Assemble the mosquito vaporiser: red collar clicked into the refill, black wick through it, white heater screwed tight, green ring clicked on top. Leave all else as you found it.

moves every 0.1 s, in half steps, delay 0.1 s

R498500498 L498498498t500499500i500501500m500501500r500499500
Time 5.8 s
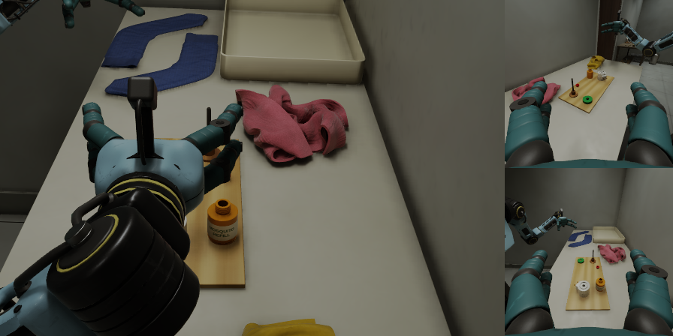C536 R479572365497515599600498503112t519434631i519566631m481566631r481434631e416604308 L434595502554516417416499445112t519566631i519434631m481434631r481566631e356618499

R492510500500504500500 L510500488502498502500t500488500i500512500m500512500r500488500
R484530499500512500500 L530500467506492507500t500488500i500512500m500512500r500488500
R473554500498522500500 L553502444509484514500t500489500i500511500m500511500r500489500
R465576499498532502500 L572502423512478520500t500489500i500511500m500511500r500489500
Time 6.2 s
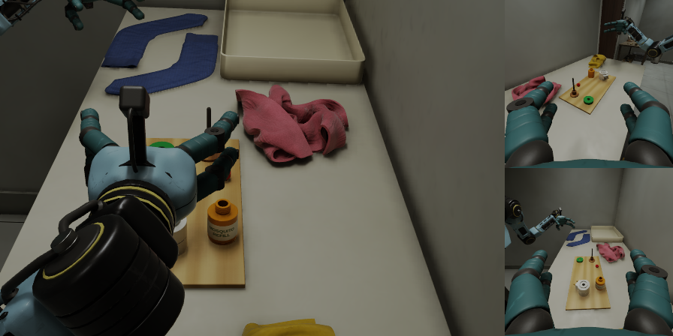C536 R478576365501516599600498499112t519434631i519566631m481566631r481434631e413606308 L438595499555519419418498443095t519555631i519444631m481444631r481556631e356618498

R459588499497538503500 L583502411515474523500t500489500i500511500m500511500r500489500
R455594501497540503500 L588502405518472525500t500489500i500511500m500511500r500489500
R455596501496538501500 L590502403518470525500t500489500i500511500m500511500r500489500
R456598503496538501500 L590502405517470523500t500489500i500511500m500511500r500489500
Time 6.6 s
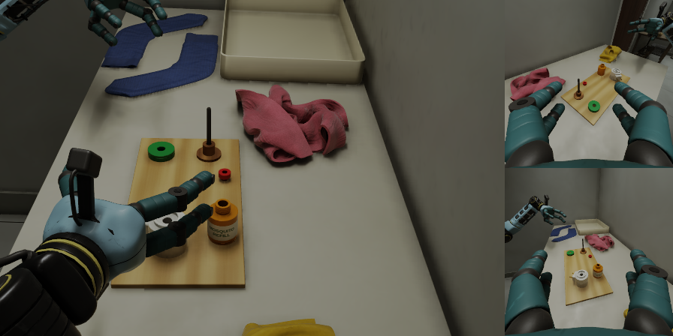C536 R471594365527518595596499473112t519434631i519566631m481566631r481434631e388617305 L455596481563538433430492429066t519540631i519458631m481458631r481542631e359616502

R456598503498538502500e368534532 L592502405517470523500t500489500i500511500m500511500r500489500
R458596503498538502500e372526542 L592502405518470525500t500488500i500512500m500512500r500488500
R462586502497534503500e387514545 L592502403518470525500t500495500i500512500m500512500r500488500e629432568
R469572500497530503500 L590502405518470525500t500494499i500506499m500506499r500494499e654434541
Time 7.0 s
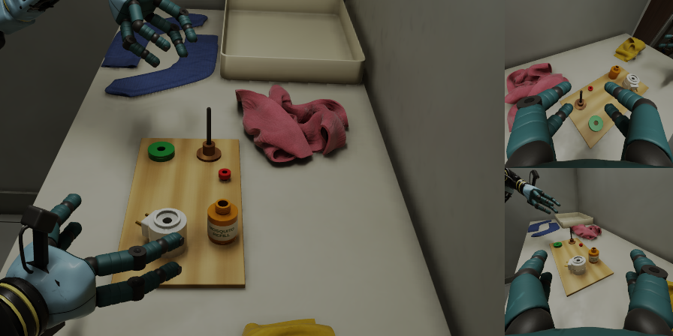C536 R464611366548519585587500451112t519434631i519566631m481566631r481434631e365622312 L473598464566555449444490418039t519527632i519471632m481471632r481529632e376607515

R478554501497522503500 L591504409517468523500i500506499m500506499r500494499e671456496
R485538499498514500500 L594504412520468524500t500491498i500512497m500512497r500488497e679478449
R492522500500508500500 L595502410520468524500t500499500i500501500m500501500r500499500
L594500404520470524500t500492498i500513497m500513497r500487497
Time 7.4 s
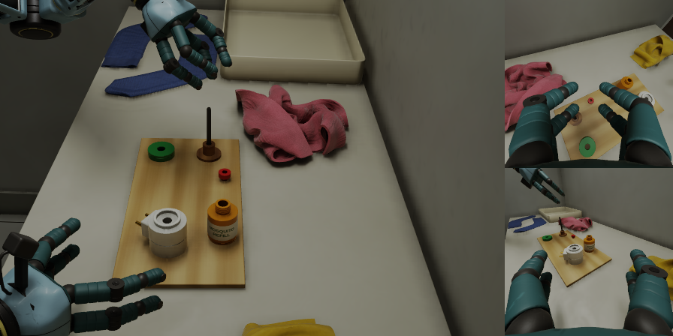C536 R462619366557521579581500441112t519434631i519566631m481566631r481434631e355622317 L490599448563571468462492408024t519520630i519480630m481480630r481520630e407602509

R496502499 L585508410517472523500t500503501i500497501m500497501r500503501
L569520422516476519500
L542544450514480517500
L513570483511482514500
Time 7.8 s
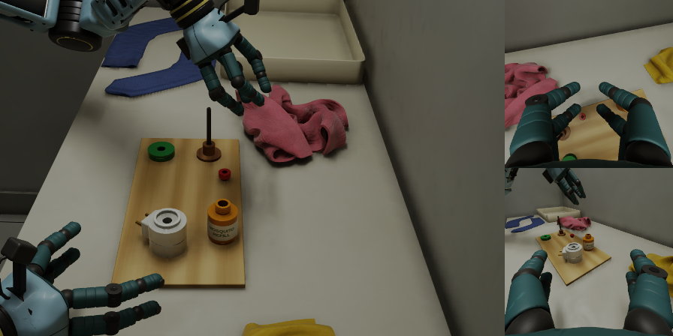C536 R461619365558521579581500441112t519434631i519566631m481566631r481434631e354622317 L502602435557580483476497403027t519522631i519479631m481479631r481521631e424598494

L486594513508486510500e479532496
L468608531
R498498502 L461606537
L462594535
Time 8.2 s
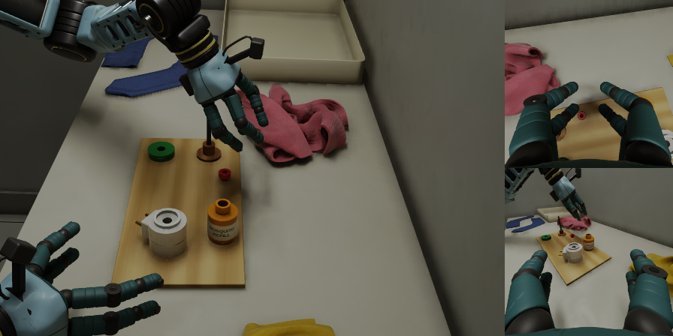C536 R461619365558520579581500441112t519434631i519566631m481566631r481434631e354622317 L499621438553584491483500401030t519523631i519477631m481477631r481522631e420604494

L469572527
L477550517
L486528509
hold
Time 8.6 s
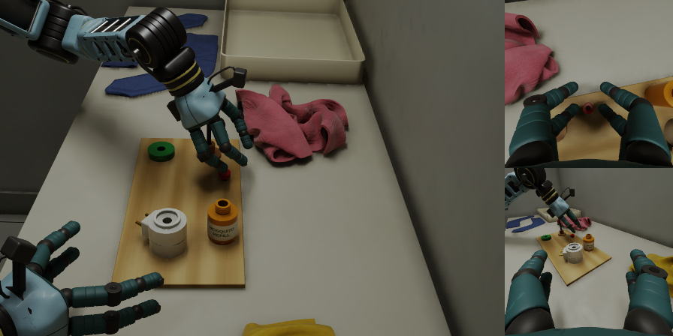C536 R461619366558521579581500441112t519434631i519566631m481566631r481434631e354622317 L495631442553584491483500401030t519523631i519477631m481477631r481523631e414606498

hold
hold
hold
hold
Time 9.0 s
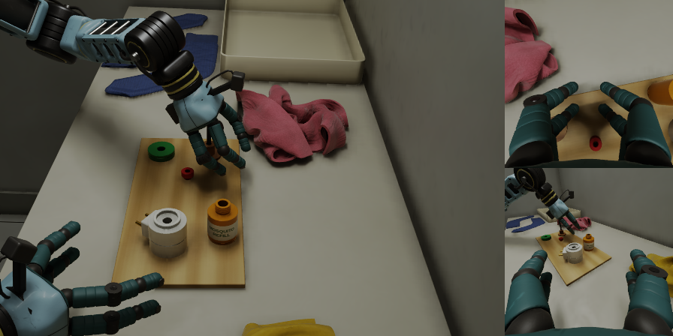C536 R461619366558520579581500441112t519434631i519566631m481566631r481434631e354622317 L495632442553584491483500401030t519523631i519477631m481477631r481523631e413607499

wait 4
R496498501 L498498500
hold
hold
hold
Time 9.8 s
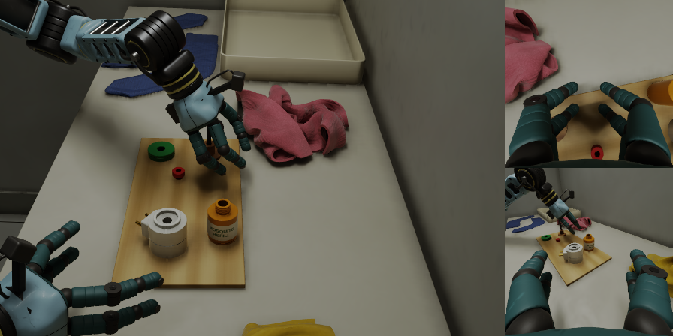C536 R461619366558521579581500441112t519434631i519566631m481566631r481434631e354622317 L495632442553584491483500401030t519523631i519477631m481477631r481523631e413607499

L498474500
L498446500
L498414500500500502500e529480492
L498396500e538472488
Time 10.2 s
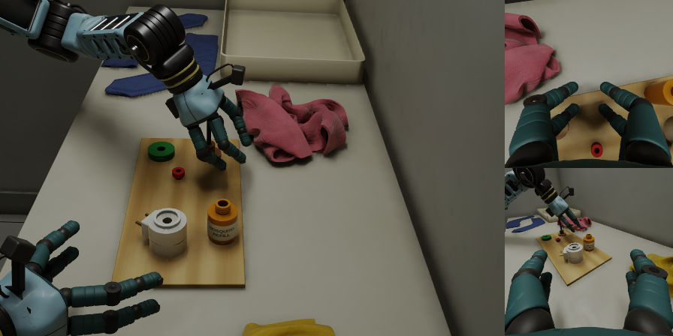C536 R461619366558520579581500441112t519434631i519566631m481566631r481434631e354622317 L495627442553584491483500401030t519523631i519477631m481477631r481523631e415605498

L498382500500502502500
L496378501e547440502
L485384499e542426516
L473400500e533428520
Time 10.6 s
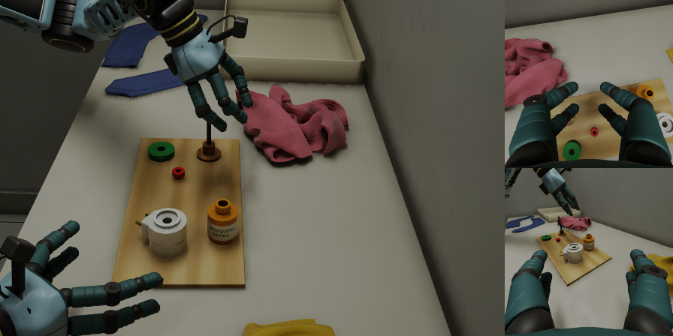C536 R461619366558520579581500441112t519434631i519566631m481566631r481434631e354622317 L494606442552585491482500402030t519523631i519477631m481477631r481523631e423595498

L457432499e512444528
L440468498500502502500e495468532
L430516499
L428554499
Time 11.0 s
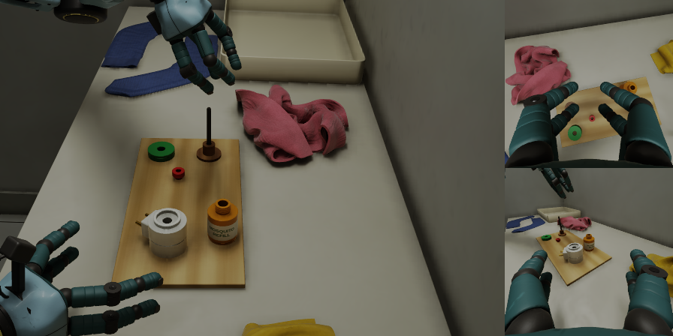C536 R461619366558520579581500441112t519434631i519566631m481566631r481434631e354623317 L486595442552585491482501402030t519523631i519477631m481477631r481523631e423588504

L438588499
L455606499498502502500
L471616500
L484616499
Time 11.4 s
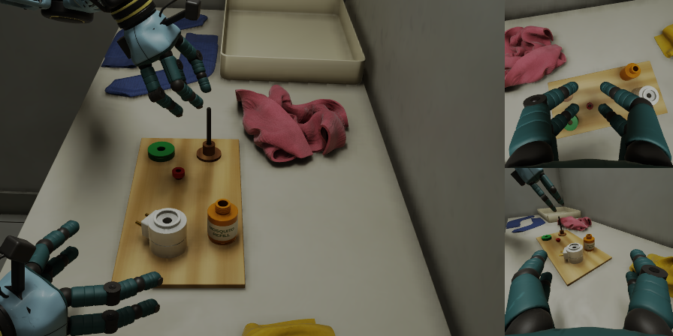C536 R461619366558520579581500441112t519434631i519566631m481566631r481434631e354623317 L477610442552585490481500402030t519523631i519477631m481477631r481523631e413594510

L492604500500502502500
L496586499
L498560500
L498538500
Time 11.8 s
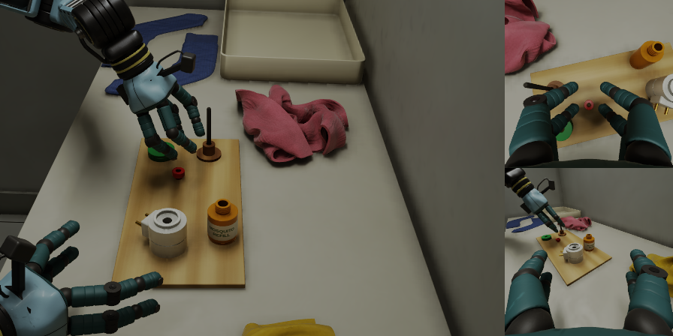C536 R461619366558521579581500441112t519434631i519566631m481566631r481434631e354623317 L476628442551586490480500402030t519523631i519477631m481477631r481523631e408598511

L496520501
hold
hold
hold
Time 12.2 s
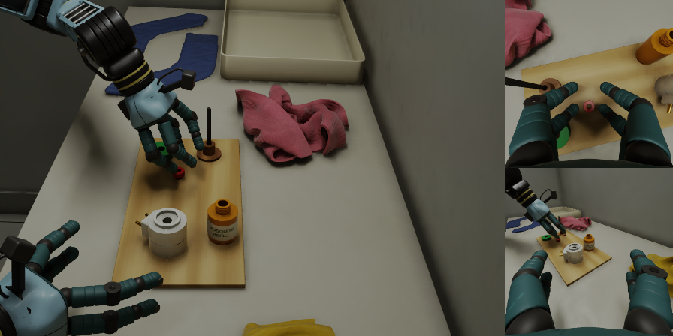C536 R461619366558521579581500441112t519434631i519566631m481566631r481434631e354623317 L475632442551586490480500402030t519523631i519477631m481477631r481523631e407599511

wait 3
L500514500
L502530498
L500534498
L498528498
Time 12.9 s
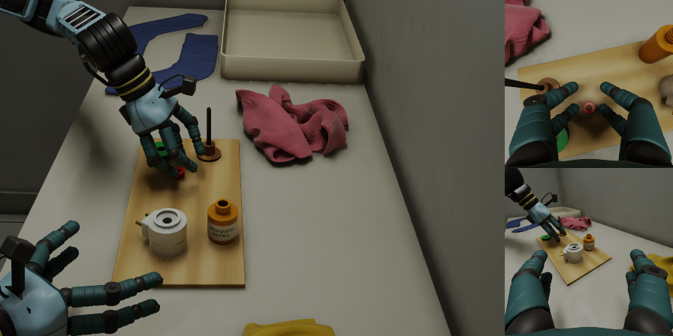C536 R461619366558521579581500441112t519434631i519566631m481566631r481434631e354623317 L476636442551586490480500402030t519523631i519477631m481477631r481523631e407600511

L498516500
hold
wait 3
L498498500t500495500i500505500m500505500r500496500
L498496500
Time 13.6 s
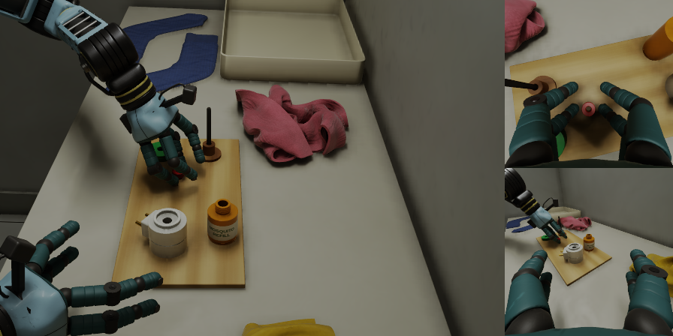C536 R461619366558521579581500441112t519434631i519566631m481566631r481434631e354623317 L476638442551586490480500402029t519523631i519477631m481478631r481522631e406600511

Lt500495500r500495500
L500496500t500495500i500505500m500505500r500495500
Lt500495500r500496500
L500494500t500495500i500504500m500505500r500495500
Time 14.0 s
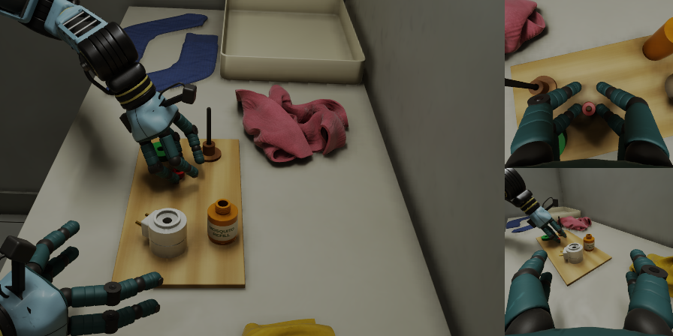C536 R461619366558521579581500441112t519434631i519566631m481566631r481434631e354623317 L476638442551586490480500402018t519517631i519483631m481482631r481518631e406600511

L500476498t500495500i500505500m500499500r500501500
L502456491t500495500r500501500
L512446471t500495500i500505500
L525448446t500495500i500505500
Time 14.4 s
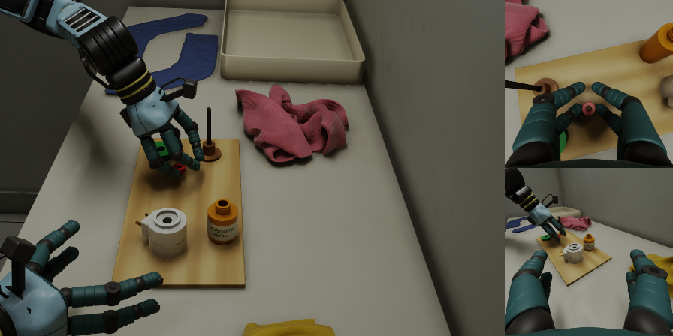C536 R461619366558521579581500441112t519434631i519566631m481566631r481434631e354623317 L476634441551586490480500402007t519511631i519488631m481482632r481518631e407599510

L536450421500502500500t500495500i500505500
L543452407i500505500
L546456400t500498499i500502499m500504499r500496499e573502401
L546462400500502500500t500496498i500505498m500507498r500492498
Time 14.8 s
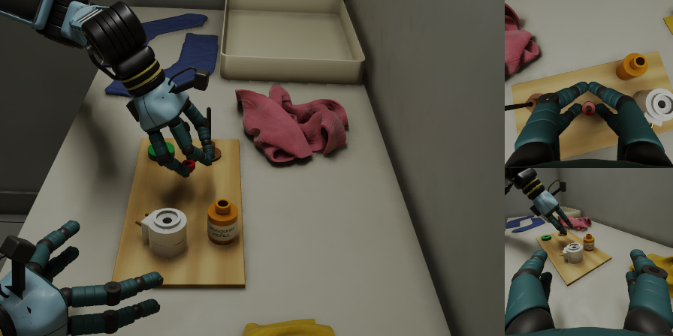C536 R461619366558521579581500441112t519434631i519566631m481566631r481434631e354623317 L483624427550586490479500402000t519506632i519492632m481482631r481518631e422600494

L540474410t500498500i500504500m500505500r500494500
L535486425500502498500t500497499i500505498m500504499r500496499
L523496446t500496498i500506497m500505498r500496498
L515500466i500506497
